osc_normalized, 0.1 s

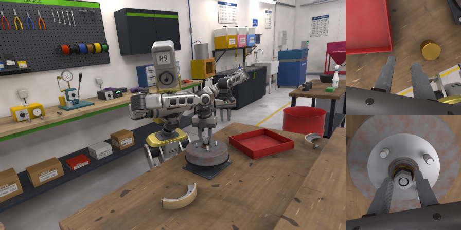R 426 -3 144, 0 0 -100, 76 65 0, 36. L 304 220 170, 1 -1 -100, -44 -90 0, 27. Base. Camera 1226 -518 567, -88 39 -28, 43 90 -10

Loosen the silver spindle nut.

[0.000, 0.000, 0.000, 0.001, -0.001, -0.010, 1.00, 0.000, 0.000, 0.000, 0.000, 0.000, 0.000, 0.50, 0.000, 0.000, 0.000]
